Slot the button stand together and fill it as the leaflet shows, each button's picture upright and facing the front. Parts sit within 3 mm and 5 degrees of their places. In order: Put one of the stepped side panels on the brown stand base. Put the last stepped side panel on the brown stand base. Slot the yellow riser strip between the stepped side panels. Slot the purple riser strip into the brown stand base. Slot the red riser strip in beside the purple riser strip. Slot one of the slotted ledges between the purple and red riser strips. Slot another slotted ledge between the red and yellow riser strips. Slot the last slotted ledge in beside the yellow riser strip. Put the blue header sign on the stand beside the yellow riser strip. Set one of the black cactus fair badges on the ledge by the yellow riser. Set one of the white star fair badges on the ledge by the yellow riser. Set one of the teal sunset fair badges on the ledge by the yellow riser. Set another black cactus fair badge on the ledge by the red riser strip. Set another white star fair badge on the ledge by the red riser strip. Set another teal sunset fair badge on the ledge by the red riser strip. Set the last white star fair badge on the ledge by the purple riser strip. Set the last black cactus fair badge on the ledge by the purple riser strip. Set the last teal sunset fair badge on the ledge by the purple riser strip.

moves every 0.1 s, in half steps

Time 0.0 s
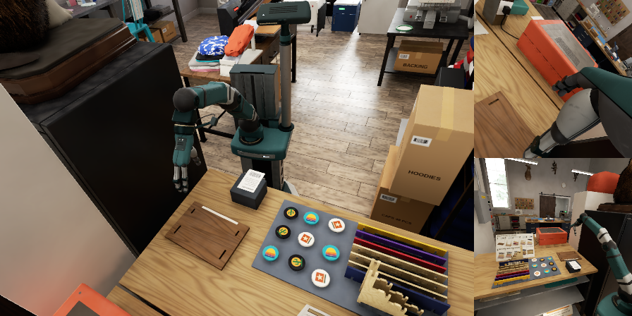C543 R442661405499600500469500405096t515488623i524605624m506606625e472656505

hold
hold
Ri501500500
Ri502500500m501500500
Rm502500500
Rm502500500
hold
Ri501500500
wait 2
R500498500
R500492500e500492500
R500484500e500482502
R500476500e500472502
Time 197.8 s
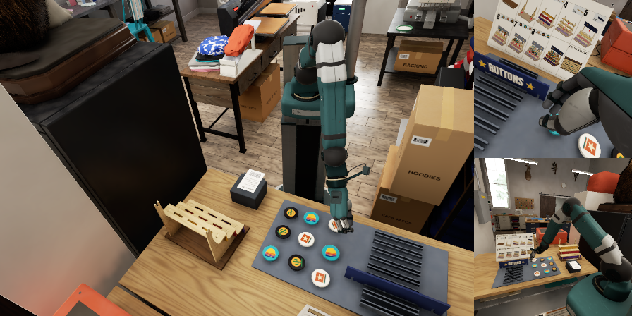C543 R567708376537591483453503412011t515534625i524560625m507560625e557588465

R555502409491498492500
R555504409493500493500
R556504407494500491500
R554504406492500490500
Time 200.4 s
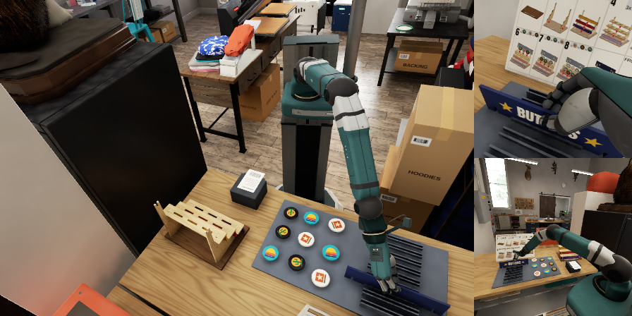C543 R588723337547585475452500412011t515534625i524560625m507560625e566625445

hold
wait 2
Rt500504499
Rt501514496i499495499m500495498
Rt500504499i500499500m500499500
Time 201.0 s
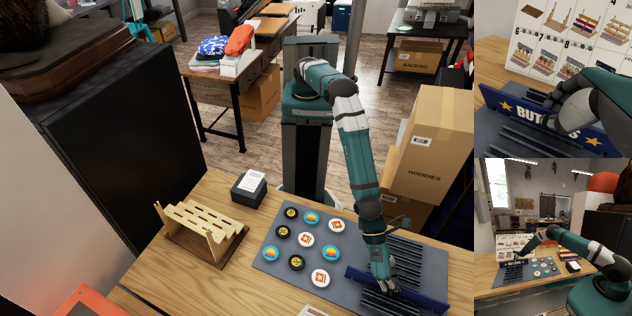C543 R588723337547585475452500412006t516538624i524559625m507559624e566625445

Rt501512496i499494498m499494498
Rt502520491i498490496m499490496
Rt503523489i498488495m499489494
R500494500t503522490m499489495
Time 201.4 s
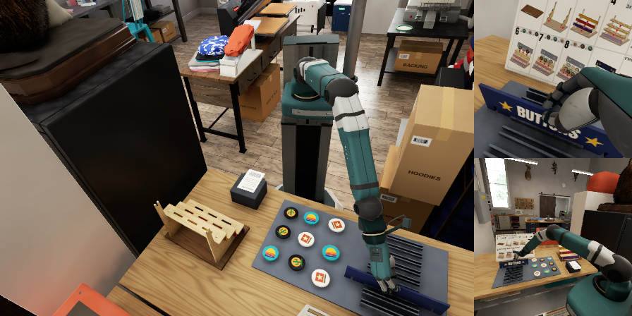C543 R588723337547585475452500412001t515542623i523557624m506558624e566625445

R500486500t503520491m499490495
R500480500t502519491i498490496
R500478500t502518492m500491496
R482470511499498504500t502517493i498491497
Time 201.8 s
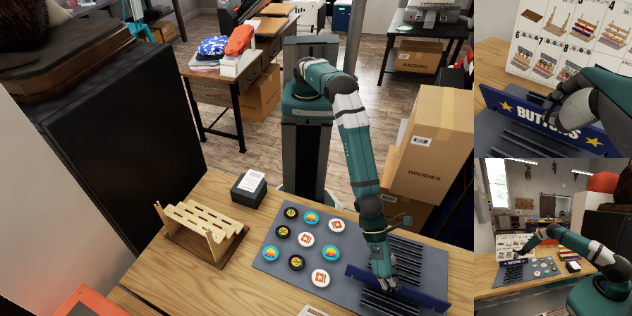C543 R588720337547585475452500412000t515542623i523557624m505557624e566623446

R451462532500498510500t502516493m500492496
R431454546504496513500i499491497
R425452551503496515500t502515494m500493497
R426454549503496515500t502514494i499492497
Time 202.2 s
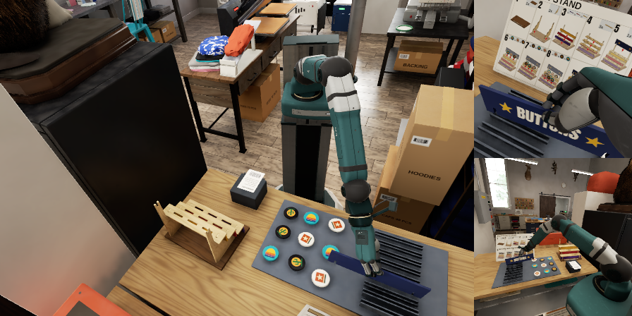C543 R575710345539589477454497411001t515542623i523557625m506557624e561608451

R424454549505498515500
R424456549505498515500t501513495
R422460551505496515500
R419470552505498515500
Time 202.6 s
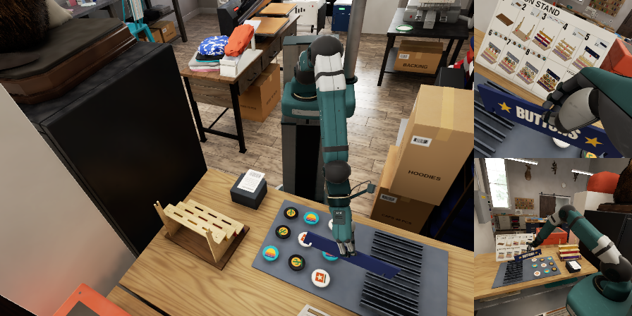C543 R558701356529593480457494410001t515541623i523557625m506557624e554595459

R415482553505498515500
R415490555507498516500t501513495i499493497m500494497
R415494555507498516500
R415496555507498516500t501512495
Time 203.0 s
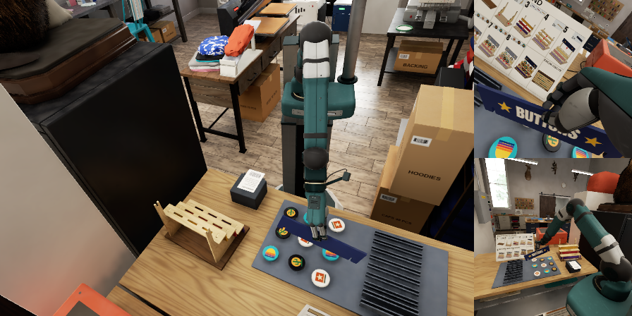C543 R539699369519597484458493409001t515541623i523557624m507557624e547588466

R413496555507500516500
R413496555508500514500
R413498553510500514500t501514495i499492498m499493497
R413496553510500514500t501515494m499492496
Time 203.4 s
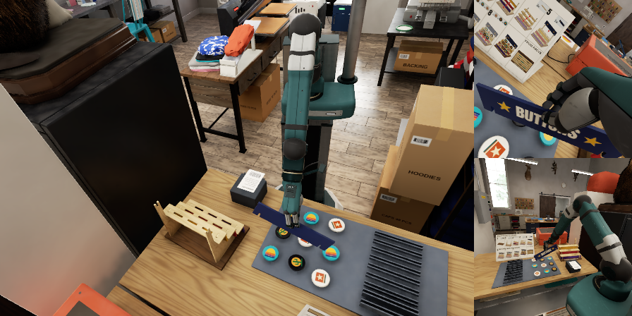C543 R520698381508599489459494409001t515541623i524557624m507557624e541584472

R413496555510500514500i498492497
R413496555510500512500i498492497
R412498557510502512500t501513495i498493497m500493497
R413496555510502512500
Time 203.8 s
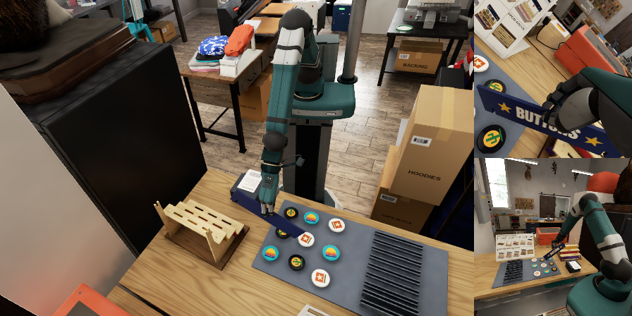C543 R501697393499600496459496409001t515541623i523557625m506557624e535581477

R413496555510502512500t501512495
R413502555510502510500t501512496
R415508555510502510500
R434520541509500508500
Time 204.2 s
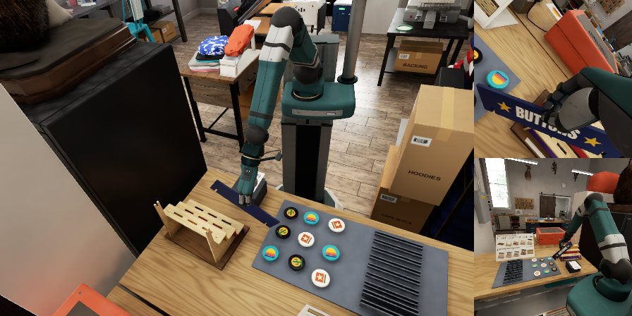C543 R483698405491600504458500409001t515541623i523557625m507557624e528580481

R468538521i499494498m499494497
R488544508t501511496
R497536504t501510496i500495498
R493524507500502502500m499495497
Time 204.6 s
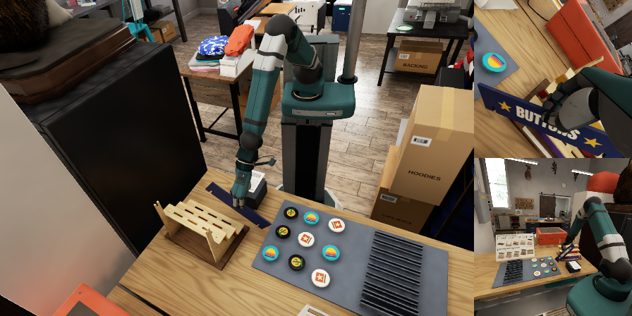C543 R479706408489599506458501409001t515541623i523557625m507557624e524585478

R481520513500504502500t501509497m499495498
R475520516500506500500
R472522517500506500500t501511496i499494498m500494497
R474522520500506500500
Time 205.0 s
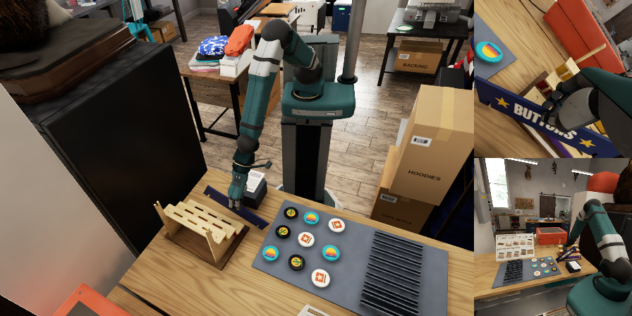C543 R474711411489599506455501411002t515541624i524557624m506557625e520587478

R474524520500506500500
R476526518500506500500
R478526518500506500500
R478528518
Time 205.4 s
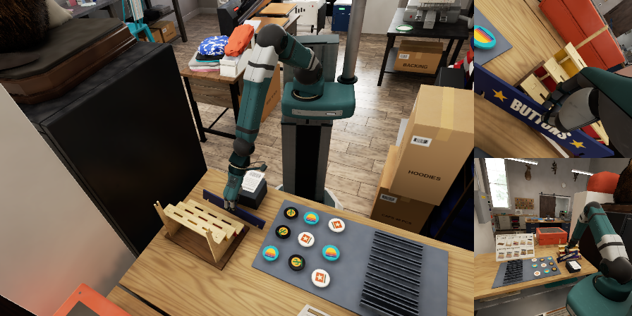C543 R469717415490599507451501413001t515540624i524557624m507557624e516591477

R481530517500504502500
R485526514500504502500
R490518510
R493512507500502500500
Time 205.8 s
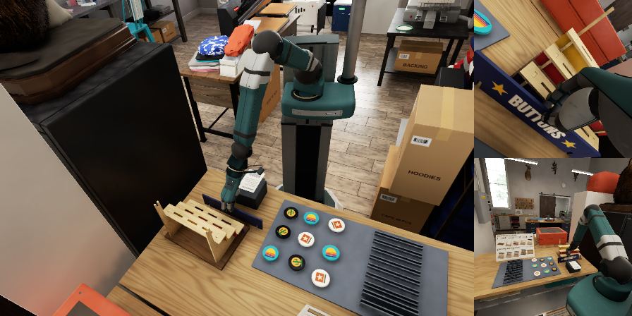C543 R466722417489599507449500414001t515540624i524557624m507557624e513594476

R495512505
R495512505
R495510505
R495508505500502500500
